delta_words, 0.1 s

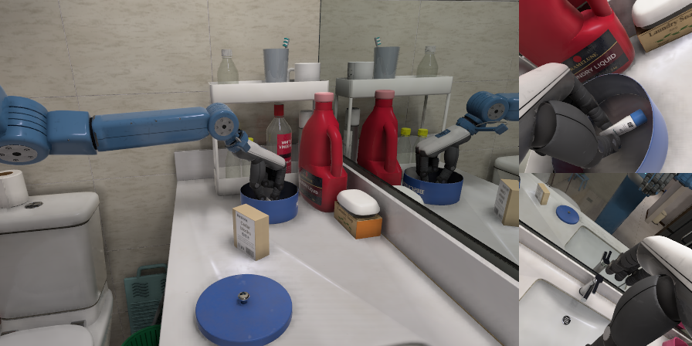R 56 -71 222, 0 100 0, 98 0 19, 136, tips 21 -15 175, 30 148 177, 6 149 178, -18 150 173, -40 147 146. L 17 396 888, 0 100 0, -86 0 -51, 0, tips 25 -54 176, 23 -78 178, 9 -64 89, -15 -61 79, -31 -59 72. Camera 1226, -1 33 94, 100 2 0

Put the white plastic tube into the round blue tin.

R right 0 tipaway 0 L up 1 tipaway 0t500500500i500499500m500500500r500500500l501500500
